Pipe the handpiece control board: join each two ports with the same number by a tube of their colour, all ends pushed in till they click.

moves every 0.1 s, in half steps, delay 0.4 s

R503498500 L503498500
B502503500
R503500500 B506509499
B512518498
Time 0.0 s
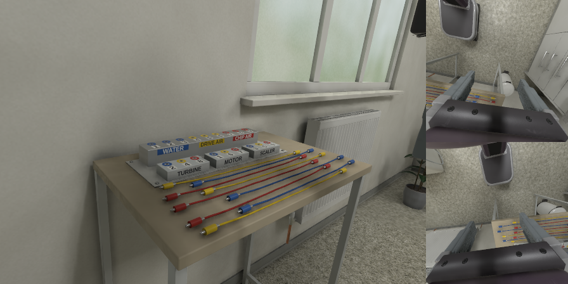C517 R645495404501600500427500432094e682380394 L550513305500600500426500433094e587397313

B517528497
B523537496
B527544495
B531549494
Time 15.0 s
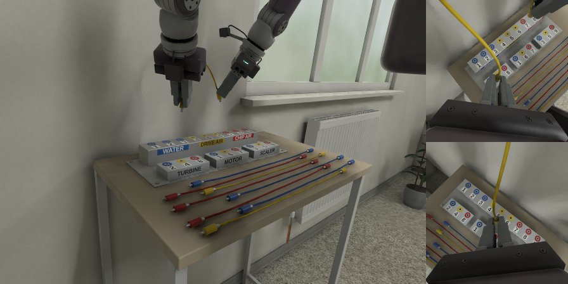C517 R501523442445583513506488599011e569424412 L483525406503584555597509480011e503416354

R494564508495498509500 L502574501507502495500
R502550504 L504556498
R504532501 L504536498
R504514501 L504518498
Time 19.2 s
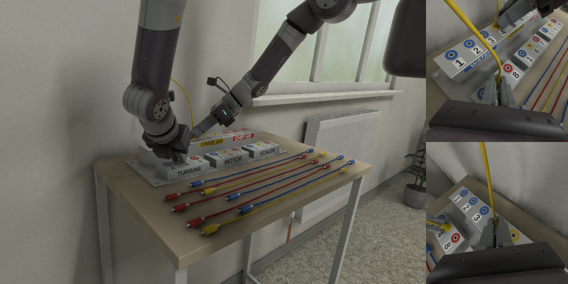C517 R488554445428570500501501600011e566461419 L482559410519570569596501472011e492455355

hold
hold
R501496498502500501510 L502496501502500501510
R501498498502500501507 L502496501502500501507
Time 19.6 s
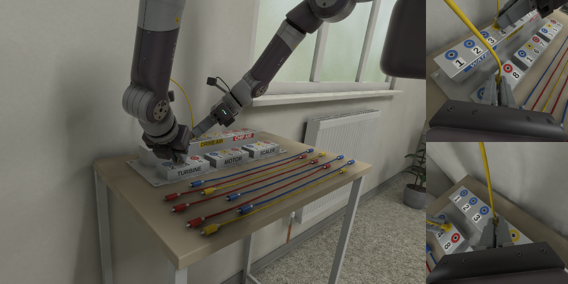C517 R488554445428570500501501600010e566460419 L482559410519570569596500473011e492454355

hold
L504498498
R508494499 L502494494
R517486498 L500488487
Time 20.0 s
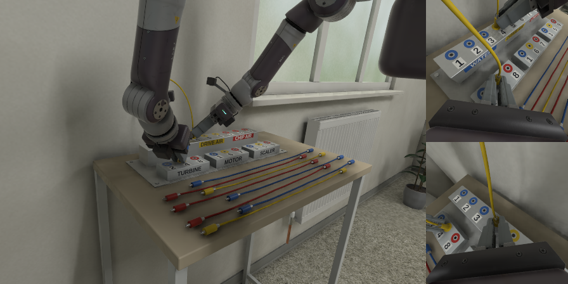C517 R488553445428570500501500600021e566460419 L482559410519570569596501473021e492454355

R531472497 L496472473
R549454496500500497500 L490452456497498500500
R564440498505500491500 L487438440491496505500
R571432498510498485500 L484430431484494510500
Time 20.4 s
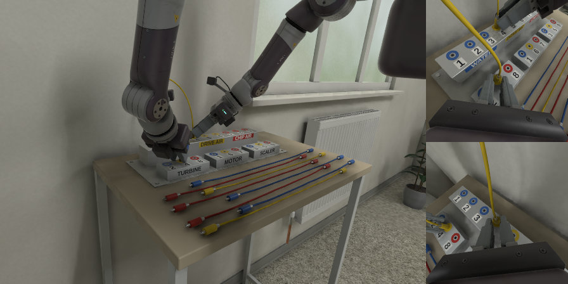C517 R489552445428570501501500600017e567458419 L482558409519570569596501473018e492453354

R572432499516496480500 L484430431477492515500
R571438501520494475500 L486432437472492521500
R569448504520494472500 L494440454473496524500
R566458510520494472500 L503448474473504524500
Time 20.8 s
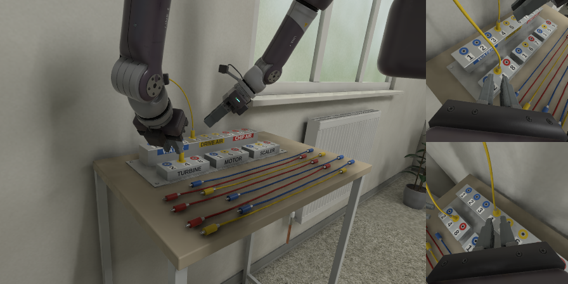C517 R499543445431573503501498600017e570446420 L479547399515573566597503475018e490443349

R568470514520494472500 L510456490471510526500
R573478518520496472500 L516464500471512526500
R582484520520496470500 L520472504473514524500
R589488521518498468500 L525476505474516523500
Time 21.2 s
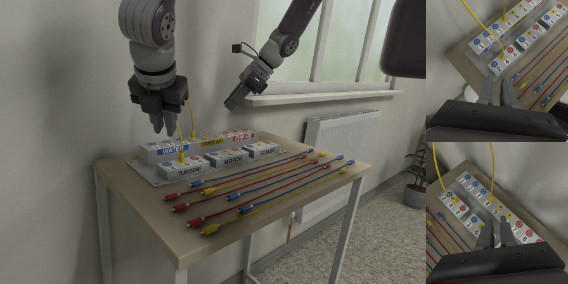C517 R516529447446583513495482598017e577423415 L477533387499586550596515476018e499418345

R593492521515498469500 L525482505472516521500
R596496524514498467500 L523488506472516521500
R599504524513498464500 L526496506471516520500
R600510522510500462500 L526500506469516519500
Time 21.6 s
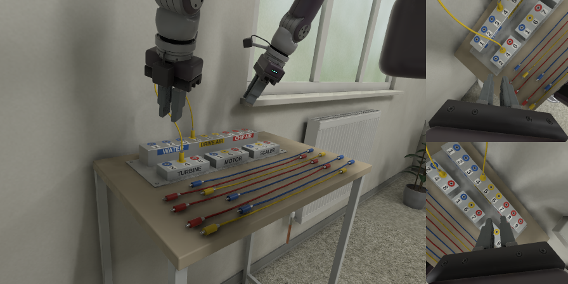C517 R532525451464590524487470594017e581414413 L480526387486593533589526463018e510409349

R599514524507500462500 L526506506471516517500
R598520522507500462500 L523512506471516517500
R593524521506498461500 L523518506469516516500
R587526519503498461500 L525524505467514515500
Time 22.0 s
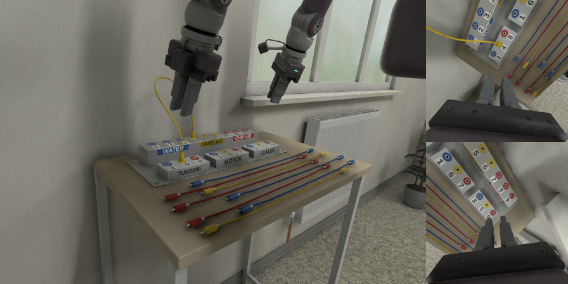C517 R553526457486594532477466591017e583410416 L485525389475596514579529446018e518406358

R581532517502496463500 L522530505467512515500
R574538516500494462500 L519536505467512515500
R563544515500492462500 L516542503469510513500
R550548512500488462500 L513550503470506515500
